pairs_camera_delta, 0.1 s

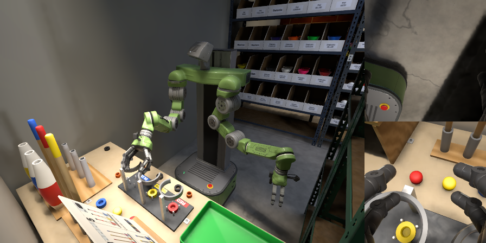R -211 208 802, -22 87 -45, -95 -9 29, 61, tips 18 -39 146, 18 38 147, -18 39 147, -18 -39 147. L 512 391 1005, 4 89 45, -34 44 -83, 126, tips 18 74 147, 18 -74 147, -18 -74 147, -18 74 147. Base. Camera 1341, -5 -89 -45

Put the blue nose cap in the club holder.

R: position x=-50 y=+17 z=-6 rotation rx=-0.5 ry=-1.9 rz=-0.7 grip=+1 thumb thumb_x=+0 thumb_y=+0 thumb_z=+0 index index_x=+0 index_y=+0 index_z=+0 middle middle_x=+0 middle_y=+0 middle_z=+0 ring ring_x=+0 ring_y=+0 ring_z=+1 | L: position x=+0 y=+0 z=+0 | base forward=+0 left=+0 turn_left=+0.0
